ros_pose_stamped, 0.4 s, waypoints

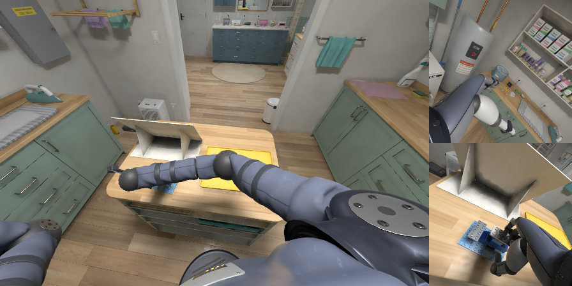R 534 92 95, 6 10 -99, 77 -64 -2, 27, tips 16 17 106, 16 76 107, 6 44 74, -10 40 64, -22 40 58. L 414 561 569, 89 35 -29, 38 -93 4, 96, tips 15 12 123, 21 -106 124, 4 -106 125, -13 -107 122, -28 -104 102. Base. Head -23 47. Camera 123 -30 705, 63 -26 -74, -38 -92 0
right_pose: {position: {x: 0.5344, y: 0.0915, z: 0.0954}, orientation: {x: -0.904, y: -0.423, z: -0.048, w: 0.031}}
right_gripper: {position: 0.0274}
right_thumb: {thumb_x: 0.0161, thumb_y: 0.0173, thumb_z: 0.1064}
right_index: {index_x: 0.0163, index_y: 0.0756, index_z: 0.1073}
right_middle: {middle_x: 0.0064, middle_y: 0.0437, middle_z: 0.0735}
right_ring: {ring_x: -0.0098, ring_y: 0.0405, ring_z: 0.0642}
right_little: {little_x: -0.0215, little_y: 0.0395, little_z: 0.0584}
left_pose: {position: {x: 0.4136, y: 0.5612, z: 0.5692}, orientation: {x: -0.787, y: -0.166, z: -0.586, w: 0.098}}
left_gripper: {position: 0.0960}
left_thumb: {thumb_x: 0.0150, thumb_y: 0.0120, thumb_z: 0.1231}
left_index: {index_x: 0.0211, index_y: -0.1057, index_z: 0.1242}
left_middle: {middle_x: 0.0040, middle_y: -0.1062, middle_z: 0.1253}
left_ring: {ring_x: -0.0125, ring_y: -0.1069, ring_z: 0.1215}
left_little: {little_x: -0.0281, little_y: -0.1044, little_z: 0.1022}
base: {forward: 0.0000, left: 0.0000, turn_left: 0.000}
head: {pan: -0.395, tilt: 0.826}

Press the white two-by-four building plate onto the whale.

right_pose: {position: {x: 0.5331, y: 0.0913, z: 0.0738}, orientation: {x: -0.904, y: -0.423, z: -0.048, w: 0.032}}
right_gripper: {position: 0.0273}
right_thumb: {thumb_x: 0.0160, thumb_y: 0.0172, thumb_z: 0.1063}
right_index: {index_x: 0.0164, index_y: 0.0757, index_z: 0.1072}
right_middle: {middle_x: 0.0064, middle_y: 0.0441, middle_z: 0.0731}
right_ring: {ring_x: -0.0098, ring_y: 0.0406, ring_z: 0.0657}
right_little: {little_x: -0.0212, little_y: 0.0395, little_z: 0.0586}
left_pose: {position: {x: 0.4137, y: 0.5607, z: 0.5693}, orientation: {x: -0.787, y: -0.166, z: -0.586, w: 0.098}}
